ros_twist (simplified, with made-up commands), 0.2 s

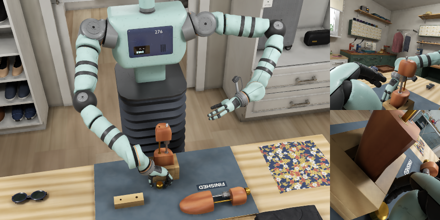R 494 -42 33, 0 -6 -100, 1 100 -6, 43, tips 12 12 105, 20 68 106, 5 68 105. L 330 204 229, -22 -85 -48, -88 38 -27, 78, tips 13 6 105, 18 -84 106, 3 -85 105. Base. Camera 1423 -168 1153, -77 13 -62, 17 98 -1

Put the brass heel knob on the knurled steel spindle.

right_twist: {linear: {x: 0.002, y: -0.001, z: 0.002}, angular: {x: 0.00, y: 0.00, z: 0.00}}
right_gripper: {position: 0.044}
right_thumb: {thumb_x: 0.000, thumb_y: 0.000, thumb_z: 0.000}
right_index: {index_x: 0.000, index_y: 0.000, index_z: 0.000}
right_middle: {middle_x: 0.000, middle_y: 0.000, middle_z: 0.000}
left_twist: {linear: {x: 0.000, y: 0.000, z: 0.000}, angular: {x: 0.00, y: 0.00, z: 0.00}}
left_gripper: {position: 0.078}
left_thumb: {thumb_x: 0.000, thumb_y: 0.000, thumb_z: 0.000}
left_index: {index_x: 0.000, index_y: 0.000, index_z: 0.000}
left_middle: {middle_x: 0.000, middle_y: 0.000, middle_z: 0.000}
cmd_vel: {linear: {x: 0.000, y: 0.000}, angular: {z: 0.00}}
